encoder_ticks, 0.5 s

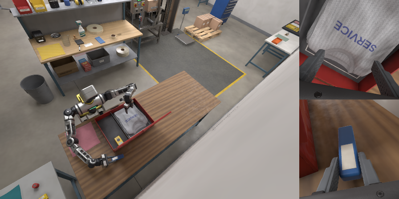R joints 79 21 -67 40 -57 62 -75, 668 -75 46, 27 83 -48, 96 -25 11, 34. L joints 131 66 -90 109 -68 112 -112, 364 303 212, 17 0 -99, -35 93 -6, 85. Torso joints 248. Base. Camera 1020 -156 1512, -40 45 -80, 62 78 13
2946,2288,1285,2508,1403,2759,1195,34,3535,2796,1018,3286,1273,3317,774,85,248,0,0,2048

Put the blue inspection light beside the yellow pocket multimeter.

2944,2395,1297,2595,1410,2792,1224,0,3535,2796,1018,3286,1273,3317,774,85,248,0,0,2048
